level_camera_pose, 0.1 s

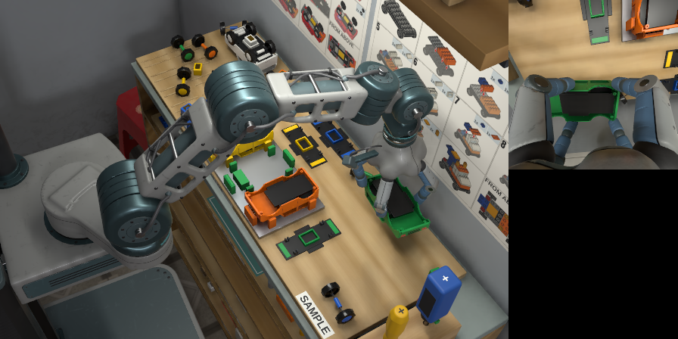R 270 1016 777, 7 100 2, 41 -5 91, 91, tips 0 -55 157, 55 0 157, 0 55 157, -55 0 157. Base. Camera 1135, 0 78 63, 100 0 0
R568754444507600502541495591091t500500500i500500500m500500500r500500500 B500500500

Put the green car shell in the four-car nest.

R556746450505600501565496576076t500530492i452500483m500453483r548500483
